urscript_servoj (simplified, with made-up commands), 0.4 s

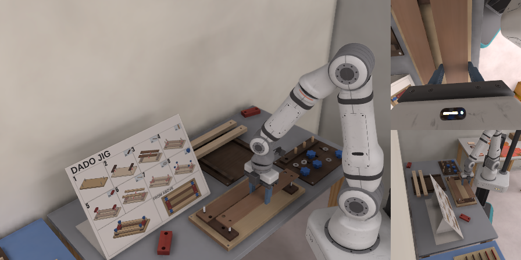R joints 39 7 142 0 31 -72, 299 -196 931, 0 0 -100, -53 85 0, 56. Torso joints 492. Base. Camera 665 849 1922, -12 -83 -55, -98 17 -4
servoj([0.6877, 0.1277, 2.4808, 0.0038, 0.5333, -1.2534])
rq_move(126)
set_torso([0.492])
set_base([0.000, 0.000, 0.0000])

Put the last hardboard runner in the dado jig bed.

servoj([0.6881, 0.1504, 2.4891, 0.0033, 0.5023, -1.2538])
rq_move(149)
set_base([0.000, 0.000, -0.0001])
